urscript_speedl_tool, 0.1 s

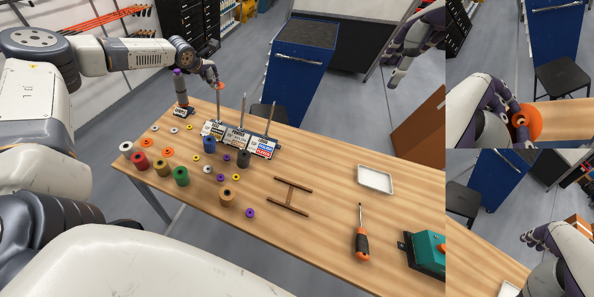R 361 189 373, 0 100 0, 43 0 90, 96, tips 15 -12 123, 21 106 124, 4 106 125, -13 107 122, -28 104 102. L -21 406 664, 42 91 -5, -13 0 -99, 9, tips 18 -29 107, 18 -63 108, 6 -45 65, -10 -42 58, -21 -41 53. Base. Head 25 51. Camera 644, 0 78 63, 100 0 0

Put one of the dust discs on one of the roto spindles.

speedl(in_tool([0.000, 0.000, 0.000, 0.00, 0.00, 0.00]), a=5) # right
rq_move(0) # right
set_thumb([0.000, 0.000, 0.000]) # right
set_index([0.000, 0.000, 0.000]) # right
set_middle([0.000, 0.000, 0.000]) # right
set_ring([0.000, 0.000, 0.000]) # right
set_little([0.000, 0.000, 0.000]) # right
speedl(in_tool([-0.049, 0.006, 0.095, 0.00, 0.00, 0.00]), a=5) # left
rq_move(255) # left
set_thumb([0.000, 0.000, 0.000]) # left
set_index([0.000, 0.000, 0.000]) # left
set_middle([0.000, 0.000, 0.000]) # left
set_ring([0.000, 0.000, 0.000]) # left
set_little([0.000, 0.000, 0.000]) # left
set_base([0.000, 0.000, 0.00])
set_head([0.00, 0.00])
